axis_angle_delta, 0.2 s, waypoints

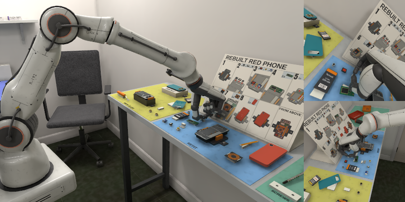R 694 -284 8, -1 0 -100, 97 -25 -1, 0, tips 24 52 155, 26 80 157, 9 61 97, -14 58 87, -30 57 78. Camera -74 -772 433, 64 68 -35, 72 -69 -2

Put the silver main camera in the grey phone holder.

position: 0.0 0.0 0.4; thumb: 0.1 0.5 -0.2; index: 0.1 -0.4 -0.2; middle: 0.0 0.1 -0.3; ring: -0.1 0.1 -0.3; little: 0.0 0.1 -0.1
